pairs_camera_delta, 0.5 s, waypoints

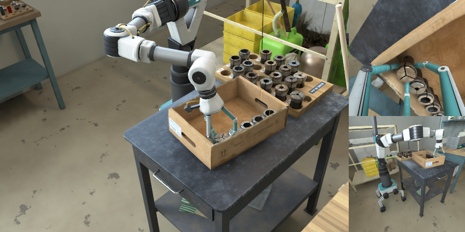R 175 92 1340, 29 81 51, 48 -58 65, 48, tips 0 -30 198, 25 13 198, -29 17 199. Base. Camera 1771, -8 -78 -62

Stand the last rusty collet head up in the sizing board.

position x=-2 y=-84 z=-62 rotation rx=+0.0 ry=+0.9 rz=+0.9 grip=-15 thumb thumb_x=+0 thumb_y=+16 thumb_z=-4 index index_x=-21 index_y=-12 index_z=-7 middle middle_x=+23 middle_y=-15 middle_z=-8 | base forward=+0 left=+0 turn_left=+0.0
